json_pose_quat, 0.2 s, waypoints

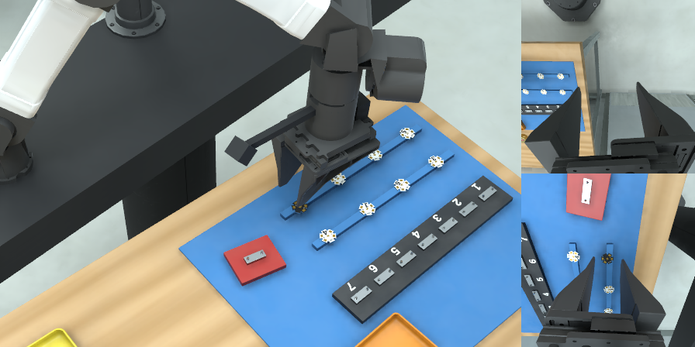R 349 -78 53, 0 -3 -100, -98 17 -1, 35. L 305 296 199, 1 -4 -100, 0 100 -4, 75. Camera 781 -595 874, -44 47 -76, 71 71 3
{"right": {"position": [0.349, -0.078, 0.053], "rotation": [0.007, 0.642, -0.766, 0.010], "gripper": 0.035}, "left": {"position": [0.305, 0.296, 0.199], "rotation": [0.004, -0.002, 1.000, -0.019], "gripper": 0.075}}

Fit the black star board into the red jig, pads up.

{"right": {"position": [0.350, -0.070, 0.047], "rotation": [0.008, 0.666, -0.746, 0.011]}, "left": {"position": [0.306, 0.296, 0.199]}}
